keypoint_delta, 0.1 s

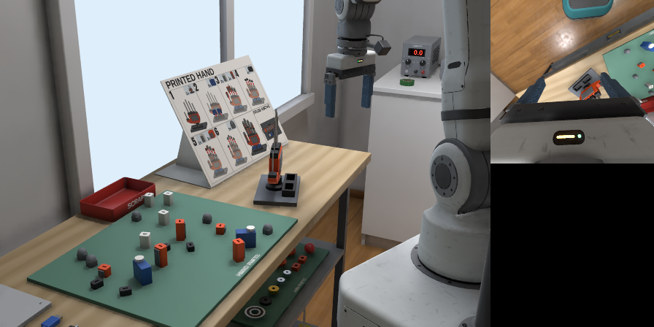R 231 351 1261, 0 100 0, -77 0 -64, 110. Base. Camera 600, 0 36 93, 100 0 0

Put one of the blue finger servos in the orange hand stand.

R500509500 B500500500
